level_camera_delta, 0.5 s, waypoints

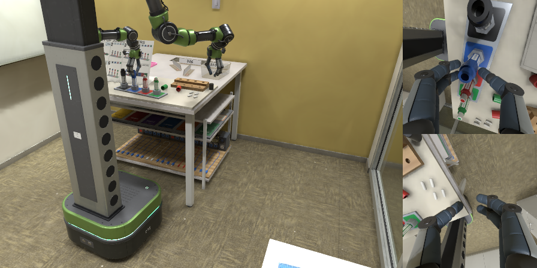R 78 500 1768, 0 100 0, 75 0 -67, 24, tips 0 -21 145, 12 20 147, -12 20 147. L -408 554 1935, -10 97 -23, 38 25 89, 31, tips 0 24 145, 12 -25 147, -12 -23 147. Base. Camera 1437, 1 45 89, 100 -2 0

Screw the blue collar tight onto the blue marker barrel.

R500500500500500500499t500500500i500500499m500500500 L496499500500368500502t500501500i500500500m500499500 B500500500
